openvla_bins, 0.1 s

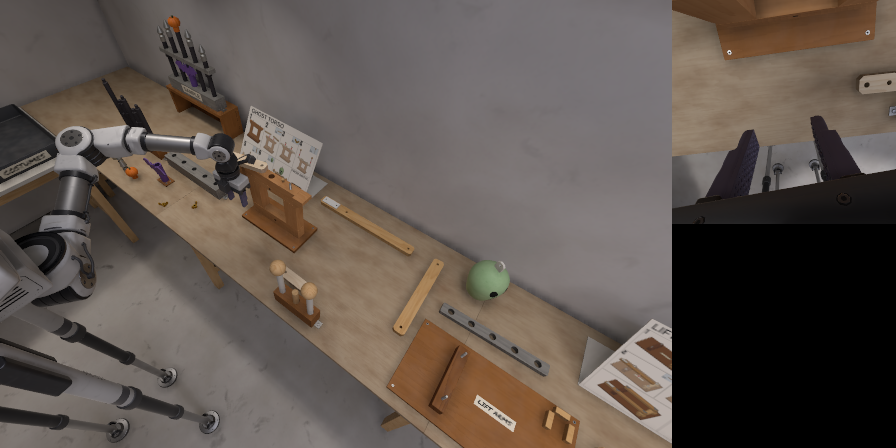R -341 -85 1057, -4 60 80, 86 43 -28, 50. Base. Camera 1050, 5 -61 -79

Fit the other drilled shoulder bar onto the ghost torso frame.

138 145 133 127 108 104 116 128 128 128
